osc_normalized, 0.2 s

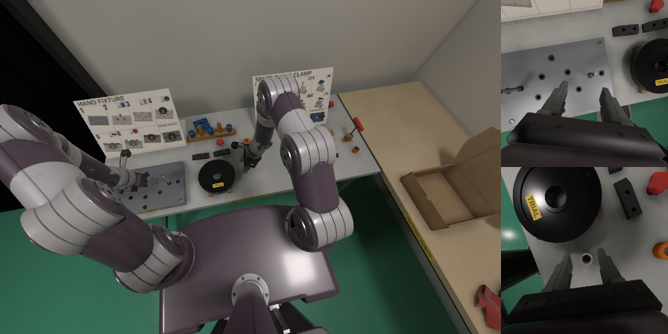R 427 -64 76, 7 36 -93, 98 -18 0, 48. L 397 339 165, 36 -14 -92, -35 -94 0, 60. Base. Camera 5 -11 882, 45 -9 -89, -20 -98 0

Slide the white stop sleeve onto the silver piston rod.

[0.001, 0.005, -0.015, 0.010, 0.000, -0.011, -0.03, 0.000, 0.000, 0.000, 0.000, 0.000, 0.000, -0.28, 0.000, 0.000, 0.000]
